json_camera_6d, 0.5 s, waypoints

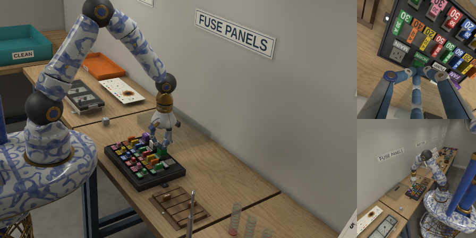R -60 98 1471, -6 88 47, -56 -42 71, 2, tips 0 -9 146, 8 5 146, -8 5 146. Base. Camera 874, 7 -88 -48
{"arm": {"position": [-0.060, 0.098, 1.471], "rotation": [-0.827, 0.219, -0.518, -0.558, -0.425, 0.712], "gripper": 0.002, "thumb": [0.000, -0.009, 0.146], "index": [0.008, 0.005, 0.146], "middle": [-0.008, 0.005, 0.146]}, "base": [0.000, 0.000, 0.000]}

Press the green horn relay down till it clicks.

{"arm": {"position": [-0.063, 0.090, 1.472], "rotation": [-0.826, 0.214, -0.521, -0.559, -0.428, 0.711], "gripper": 0.004, "thumb": [0.000, -0.009, 0.147], "index": [0.009, 0.005, 0.146], "middle": [-0.009, 0.005, 0.146]}, "base": [0.000, 0.000, 0.000]}
